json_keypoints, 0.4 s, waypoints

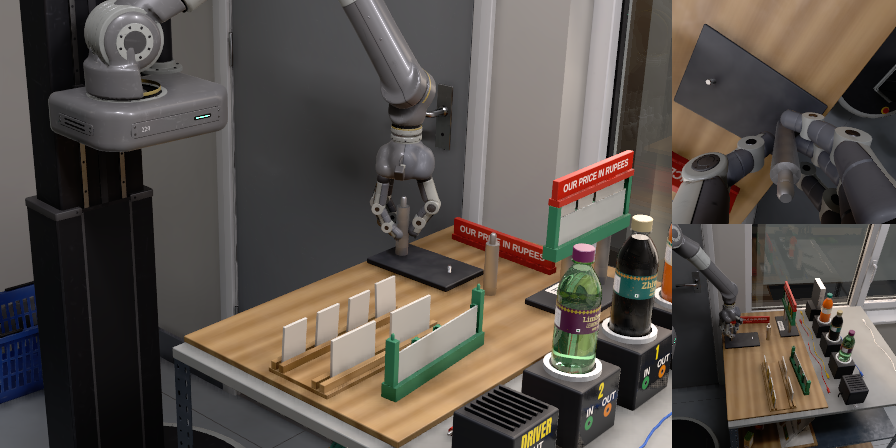R 389 408 90, 0 0 -100, -84 -55 0, 20, tips 0 -21 176, 30 5 176, 0 22 179, -30 5 176. Base. Camera 1774 -1085 865, -68 64 -36, 68 73 1
{"arm": {"points": [389.3, 407.9, 209.9, 406.1, 418.9, 90.0, 372.9, 397.0, 89.9], "thumb": [0.0, -21.5, 176.1], "index": [30.3, 5.0, 176.4], "middle": [0.0, 21.6, 178.5], "ring": [-30.3, 5.0, 176.4]}, "base": [0.0, 0.0, 0.000]}

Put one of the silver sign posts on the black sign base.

{"arm": {"points": [389.2, 407.0, 209.1, 411.3, 416.6, 89.2, 368.1, 397.5, 89.0], "thumb": [0.0, -26.0, 176.3], "index": [30.3, 9.6, 176.4], "middle": [0.0, 25.9, 178.9], "ring": [-30.3, 9.6, 176.4]}}
